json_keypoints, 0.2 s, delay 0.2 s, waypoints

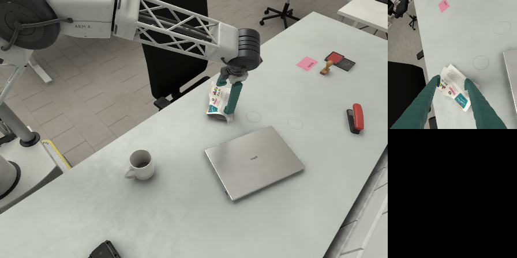R 528 958 808, -30 36 -88, 79 -42 -44, 108. Camera 943 306 1535, -41 45 -79, 70 71 4
{"arm": {"points": [564.3, 914.8, 914.3, 477.3, 985.0, 836.7, 578.7, 930.8, 780.0]}}

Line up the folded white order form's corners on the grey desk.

{"arm": {"points": [564.9, 918.8, 914.4, 467.9, 980.8, 838.0, 580.4, 931.2, 777.7]}}
